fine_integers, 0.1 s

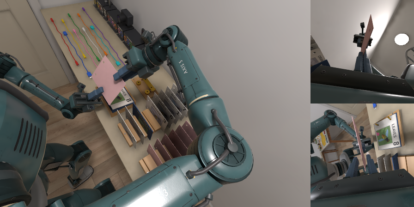R 391 47 257, -56 41 -72, 76 -10 -64, 26. L 332 90 180, 57 -42 71, -76 7 65, 0. Base. Camera 209 -249 665, 43 31 -85, 74 -65 14
39136,4673,25706,-18915,-14650,2696,2553,33168,9007,18016,8108,2227,12618,27,0,0,0

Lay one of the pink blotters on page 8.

40165,3914,27082,-18908,-14657,2686,2553,33007,9392,16838,8588,2774,12350,0,2,0,0
